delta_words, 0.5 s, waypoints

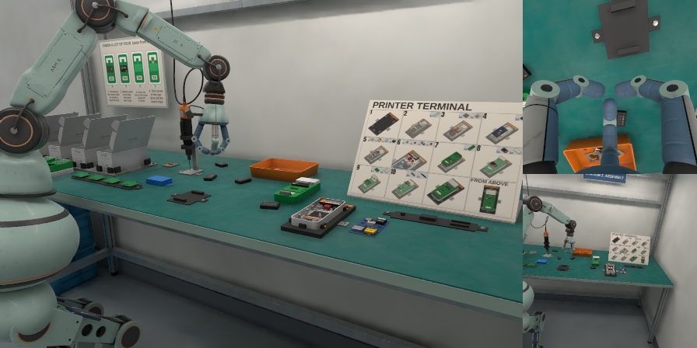R -158 247 1195, -10 98 -15, -27 11 96, 14, tips 0 -15 133, 13 7 133, -13 7 133. Base. Camera 1172, -1 25 97, 100 4 0

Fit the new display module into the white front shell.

R right 71 up 29 away 101 tipaway 1 cw 13 tipright 4 open 1t500500500i500500500m500500500 B500500500
